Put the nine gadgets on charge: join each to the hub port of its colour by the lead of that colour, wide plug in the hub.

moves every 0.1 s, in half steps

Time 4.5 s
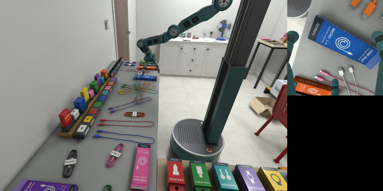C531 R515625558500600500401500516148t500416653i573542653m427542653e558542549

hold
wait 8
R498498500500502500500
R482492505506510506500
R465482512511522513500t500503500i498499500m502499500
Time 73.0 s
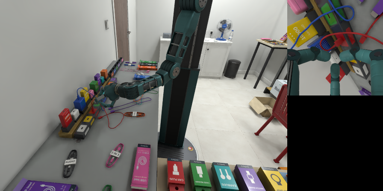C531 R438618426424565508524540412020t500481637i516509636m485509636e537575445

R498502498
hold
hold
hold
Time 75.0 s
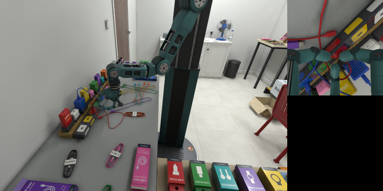C531 R439628427439578489423438487020t500482637i516509636m485509636e524571451

R494518498446554473500
R496518498448552475500
R496516498459544478500
R500512500469532484500
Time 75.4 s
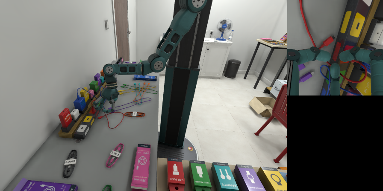C531 R438632427448583481418457536020t500482637i516509636m485509636e519569455

R500506500483516491500
R502504500494506496500
R500500498
hold
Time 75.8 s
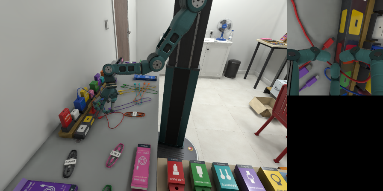C531 R438633426450584479419463546020t500482637i516509636m485509636e518569456

R500500498498498500500
R507506490482492497500
R513510479464484494500
R517514475453480491500
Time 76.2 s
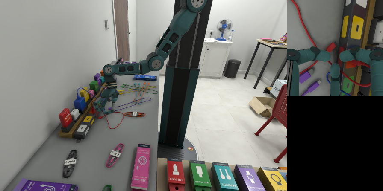C531 R439634425452583471417468546020t500482637i516509636m485509636e516568458

R515512475454482493500
R511518483470490496500
R504522494
R500516500
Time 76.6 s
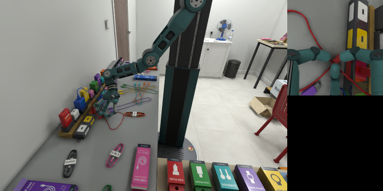C531 R442637420459573445412483543020t500482637i516509636m485509636e510564461

R498510504
R494504508502500498500
R489502513504498498500m499500501
R487502515508498500500
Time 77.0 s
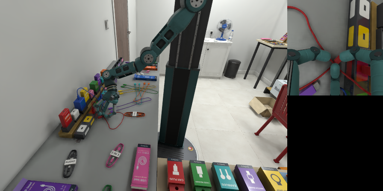C531 R441639421460574446411483543020t500482637i516509636m485509636e506562461

R487504513512498499500
R494508504522498497500
R500510496530498494500m498501501
R502512494532498494500
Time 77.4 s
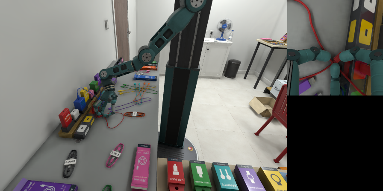C531 R439640423462582456410479539019t500482637i516509636m486508635e504560459

R502512496528500496500
R502510498518500497500m497502503
R504508498510500497500
R504510500m496502504
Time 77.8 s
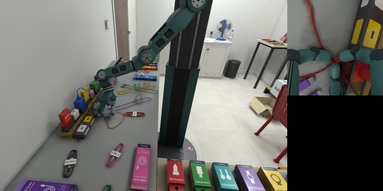C531 R439641423464588468410475535019t500481637i516509636m486508634e504559455

R504512500t500503500i498499500m499501503
Rt500505500i496498500m502499503
R504512500
Rt500500499i496498500m498501502
